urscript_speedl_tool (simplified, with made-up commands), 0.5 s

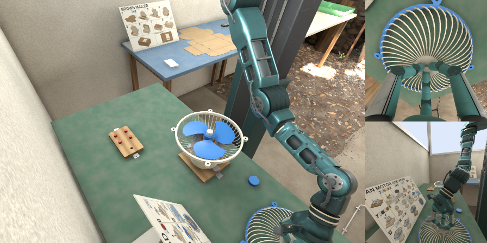R 348 638 175, 0 100 0, 42 0 91, 11, tips 0 -12 152, 13 7 152, -12 7 152. Base. Camera 1479, 3 69 72, 100 -5 0

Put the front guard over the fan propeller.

speedl(in_tool([-0.001, -0.002, -0.005, 0.00, 0.00, 0.00]), a=5)
rq_move(255)
set_thumb([0.000, 0.000, 0.000])
set_index([0.000, 0.000, 0.000])
set_middle([0.000, 0.000, 0.000])
set_base([0.000, 0.000, 0.000])
